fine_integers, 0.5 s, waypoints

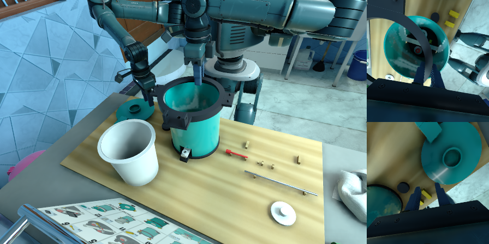R 376 -225 101, 0 0 -100, -51 -86 0, 36. L 398 15 263, 1 0 -100, -99 -10 -1, 16. Base. Camera 874 213 583, -62 -36 -70, -42 90 -9
37588,-22521,10126,-30261,8362,-68,3581,39798,1513,26261,-23242,21020,-36,1585,0,0,0

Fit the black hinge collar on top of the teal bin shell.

37570,-22494,10140,-30264,8363,-71,3581,34691,553,25033,-22099,22310,-96,0,-10,8,0
